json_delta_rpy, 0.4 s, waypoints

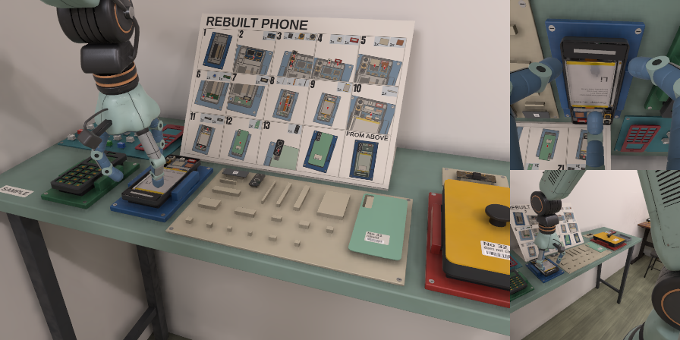R 439 88 67, 16 1 -99, 40 91 8, 69, tips 0 -42 147, 37 22 147, -36 21 146. Camera -39 -345 397, 79 38 -48, 42 -91 -2

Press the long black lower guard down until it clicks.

{"arm": {"position": {"x": -0.4, "y": 0.1, "z": 1.4}, "rotation": {"roll": -0.1, "pitch": 0.6, "yaw": 0.1}, "thumb": {"thumb_x": 0.0, "thumb_y": 0.1, "thumb_z": 0.1}, "index": {"index_x": -0.1, "index_y": -0.1, "index_z": 0.1}, "middle": {"middle_x": -0.1, "middle_y": 0.1, "middle_z": -0.1}}}
